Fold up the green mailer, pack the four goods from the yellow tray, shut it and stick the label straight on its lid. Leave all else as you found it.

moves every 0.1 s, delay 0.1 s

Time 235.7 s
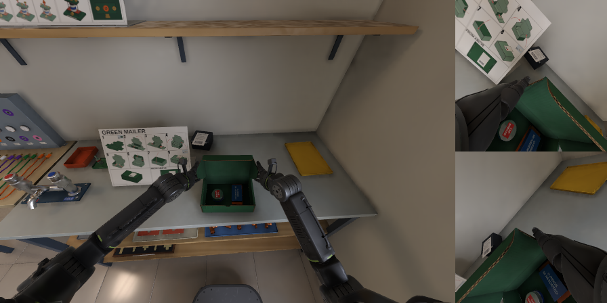C544 R519625349413532538550556566024t547587562i522619584m504629586r485620584l467598577e572625251 L484625349587532538550444434025t547413563i522380582m504371586r485379582l468400576e408610262 E500545

R484499494r500501498l501502498 L516499494l499497497
R488499495501500500500r500501498l500502498 L512499496r500501500l498496495e507503503
Rt499500500r500501498l500502497 Lr500501500l499495494
Rr500501497l499503496 Lr500501501
Rt499500501r500501497l499503497 Li500501501
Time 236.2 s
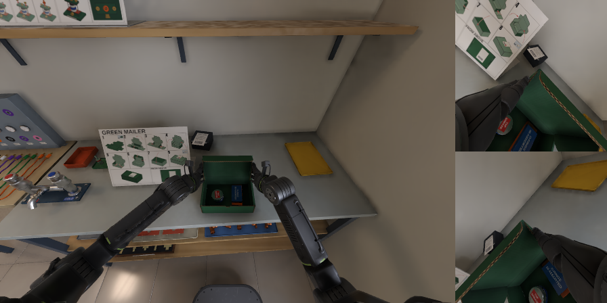C544 R515625348414532539550555566025t546587562i522621581m504629585r485620584l468601573e569626250 L488625348586532539550444434025t546412562i522379580m504371585r485379582l467397571e410612262 E500545

Rt500500501i500500499r499502496l499501499 Lt501501501r500499500
Rr499503495l499500500
Ri500500499r499503494 Lm500501501l500500501
R506500501498498501500t501499501i501500499 L495500500499503499500i500502502r500500499
R517500502497496503500i501500499r500502498 L484501501497505497500m500501502r500501500
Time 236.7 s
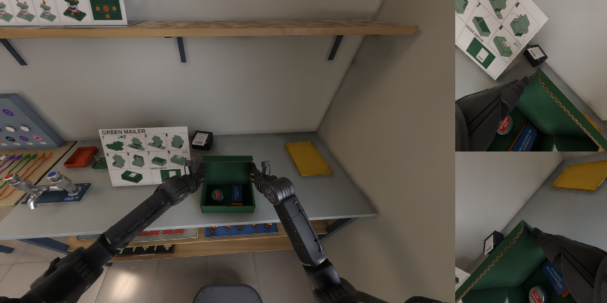C544 R515625348413532539550556566025t546588562i522621581m504629585r485622582l466603572e569626250 L488625348587532538550444434025t546412562i522379580m504371585r485378582l467396571e410612262 E500545

R528500505495494505500i501500498 L473500504496506495500i500502502
R534501506494493506500r500501498 L466500506495507494500t502501501m500500501
R540501513494490509500i500502498r501500500 L461501512494510491500t501500500i500499500m500499499r500501501
R546502522495486513500r500499500 L455502521494514487500i500499499m500498498r500500501
R553502532495483517500t500500499r500499501 L447503532495516484500t499499499e482472516
